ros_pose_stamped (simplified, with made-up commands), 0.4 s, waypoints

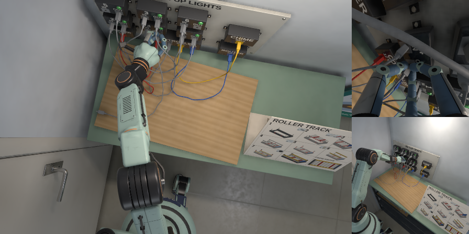R 709 141 1080, 87 -17 -45, 22 -69 69, 7, tips 0 -14 147, 6 3 143, -9 11 146. Base. Camera 347 27 2015, 8 -1 -100, 17 -98 2
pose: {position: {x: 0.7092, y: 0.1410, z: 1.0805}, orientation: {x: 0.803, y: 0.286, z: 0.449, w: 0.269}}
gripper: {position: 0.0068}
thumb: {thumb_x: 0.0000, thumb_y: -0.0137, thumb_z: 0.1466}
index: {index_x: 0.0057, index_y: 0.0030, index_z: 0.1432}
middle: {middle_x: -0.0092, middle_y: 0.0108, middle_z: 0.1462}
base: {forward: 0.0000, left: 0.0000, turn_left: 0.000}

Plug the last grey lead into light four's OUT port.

pose: {position: {x: 0.7156, y: 0.1407, z: 1.0797}, orientation: {x: 0.802, y: 0.286, z: 0.449, w: 0.269}}
gripper: {position: 0.0000}
thumb: {thumb_x: 0.0000, thumb_y: -0.0016, thumb_z: 0.1417}
index: {index_x: 0.0007, index_y: 0.0000, index_z: 0.1402}
middle: {middle_x: 0.0020, middle_y: -0.0013, middle_z: 0.1391}
base: {forward: 0.0001, left: 0.0000, turn_left: 0.000}
